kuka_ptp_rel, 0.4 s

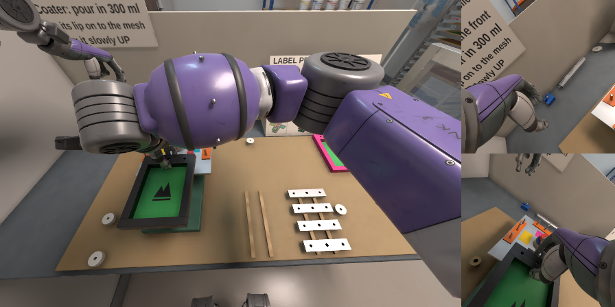R joints 119 -1 -90 105 55 -100 103, 429 144 150, -4 0 -100, 100 1 -4, 24, tips 16 28 124, 24 67 125, 7 67 125, -10 43 56. L joints 139 53 -109 69 102 -54 -1, 660 338 230, 0 0 -100, -96 26 0, 38, tips 15 -20 125, 24 -74 125, 6 -74 126, -10 -41 66. Torso joints 388. Base. Head -3 50. Camera 177 -3 463, 65 -3 -76, -4 -100 0

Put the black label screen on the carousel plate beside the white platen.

R: PTP_REL {A1 -1.98, A2 -0.04, A3 -1.97, A4 0.03, A5 -2.28, A6 1.04, A7 0.87}
R: GRIP(9.4)
L: GRIP(38.5)
